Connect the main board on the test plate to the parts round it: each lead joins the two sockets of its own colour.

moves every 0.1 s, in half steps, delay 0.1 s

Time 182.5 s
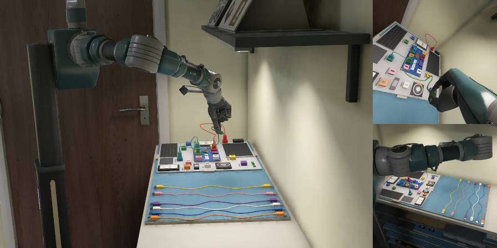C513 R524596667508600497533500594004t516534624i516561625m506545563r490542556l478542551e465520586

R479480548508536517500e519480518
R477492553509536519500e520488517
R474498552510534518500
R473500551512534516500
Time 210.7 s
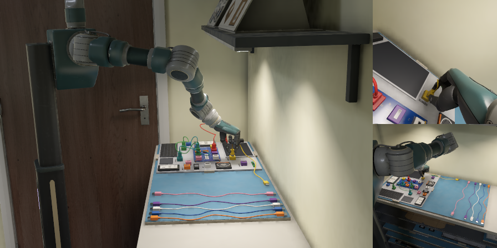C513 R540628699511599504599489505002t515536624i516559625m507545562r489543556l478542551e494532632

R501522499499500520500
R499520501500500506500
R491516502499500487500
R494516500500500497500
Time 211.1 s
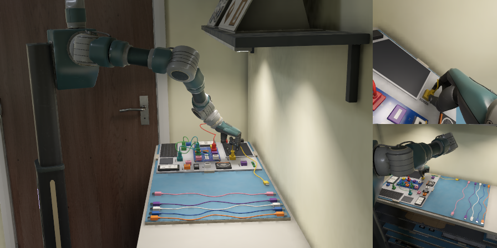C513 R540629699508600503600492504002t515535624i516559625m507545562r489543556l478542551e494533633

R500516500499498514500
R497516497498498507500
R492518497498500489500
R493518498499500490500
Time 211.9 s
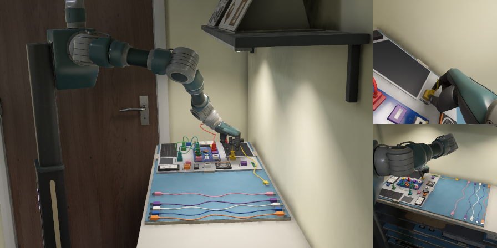C513 R540629699508600504600492504002t515535623i516559625m507545562r489543556l478542551e493534632

R497508500t504530487i506469485e501498504
R497500500499500499500t502523491i504476490e501494501
R497496500t501516495i503482494
R497494500t501513496i502486495
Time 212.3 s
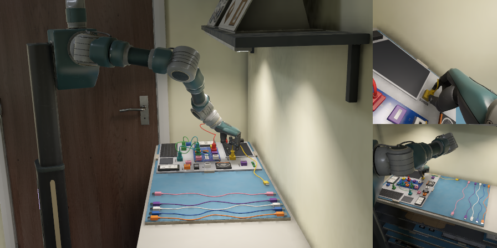C513 R540629699509600503600491504002t515535624i516559625m507545562r489543556l478542551e494533633

Rt500510497i501489496
Rt500509498i501491497
R496496501t500507498i501493498m499500501r500500501
Rt500506499i501494499m499499502r500499502l501500501
Rm500500502
Rt500503499i501496499m500500502r500500502l500500502
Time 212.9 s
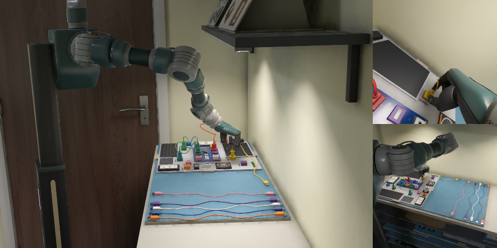C513 R540629699509600503600491504004t515534625i516561626m506544563r490542557l478541552e494533632

Rt500497500i500502499m500499507r501497504l500499503
Rt499494500i499505499m500497507r500498506l501498506
Rt500494500i499506499m500499507r500499503l501498505
Rm500501505r500500502
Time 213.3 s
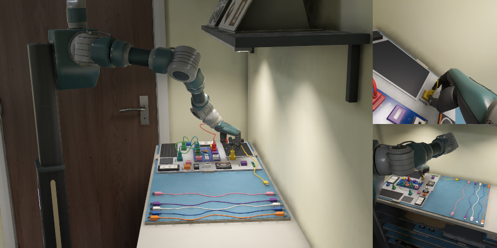C513 R540628699509600503600491504008t515530625i516564625m506542570r490540562l479540556e494532632

Rt500498500i500502500m500500502r500500502l500500502
Rm500501502
Rr500500502
R499496501r500500502
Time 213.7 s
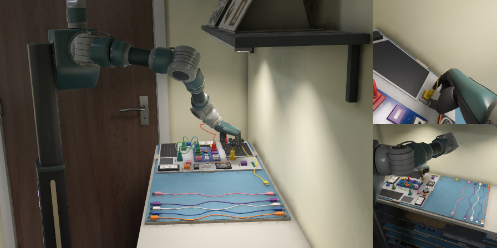C513 R540628699509600503600491504013t515527625i515567625m507543574r490540565l479539559e494532632

R497492500
R497472500
R497450500
R499422496e498454477
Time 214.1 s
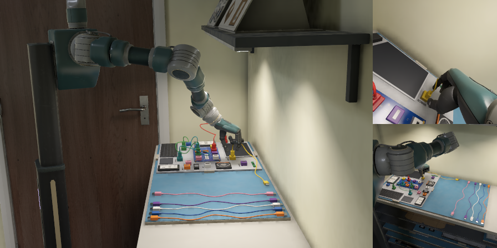C513 R540625699509600503600491504014t515527625i515567625m507544575r490540566l479539559e494531631

R501402489e495438467
R507394475493500501500
R512404460486500502500
R522434437476500500500
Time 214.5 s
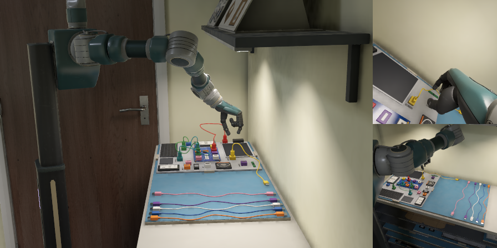C513 R542605695509600500600491505014t515527625i515567625m507544575r490540566l479539559e492520624

R529470418467498500500e489490472
R533498408460498501500e491504478
R532512410460500501500e494516484
R529520415460500501500e496520490
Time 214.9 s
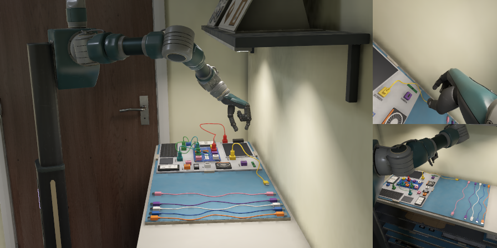C513 R548600676508597477599493508014t515527625i515567625m507544575r490540566l479539559e490515618

R527526419460498498500
R526536421460498498500
R527544422460498498500
R525552423460498498500e501554507
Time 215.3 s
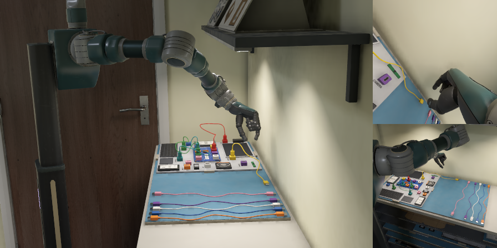C513 R554606658509587451599496510014t515527625i515567625m507544575r490540566l479539559e490519618

R525560426462498497500e500566508
R521568427466498498500e503558521
R520564439472498498500e502554523
R515556451482498498500e496552514
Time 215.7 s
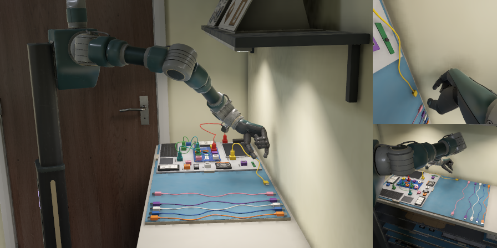C513 R560619641510571431599498512014t515527625i515567625m507544575r490540566l479539559e490530621

R511550461e493546504
R506534471
R502524482
R500510492
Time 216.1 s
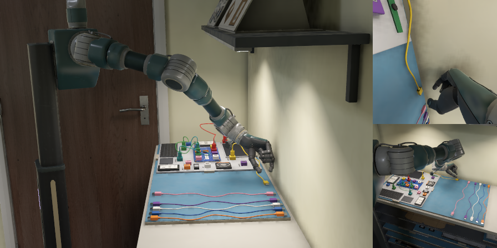C513 R563628633511567427599498513014t515527625i515567625m507544575r490540566l479539559e489538622

hold
R497498503
hold
R497500503
R497512505500502500500
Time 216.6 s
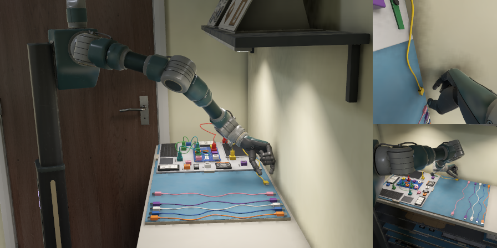C513 R563629633511567427599498513014t515527625i515567625m507544575r490540566l479539559e489539622

R500526508501506501500
R500532508500506503500
R498530507500504500500
R497522503500502500500
